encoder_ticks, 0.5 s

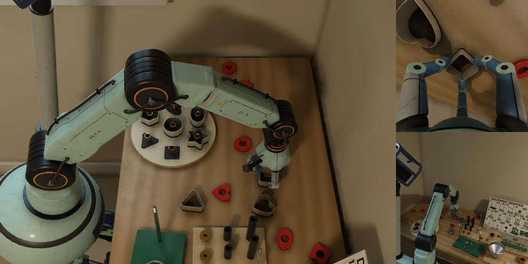R joints -6 28 88 -2 53 -88, 527 59 827, 1 0 -100, -9 100 0, 51, tips 0 -33 145, 29 16 145, -30 18 146. Torso joints 143. Base. Camera 334 -651 1987, -1 60 -80, 100 1 0
1975,2361,3048,2027,2646,1048,51,0,-33,145,29,16,145,-30,18,146,143,0,0,2048

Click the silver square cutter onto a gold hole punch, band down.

1931,2216,3212,2015,2627,1073,37,0,-15,139,5,4,135,-5,3,134,143,0,0,2048
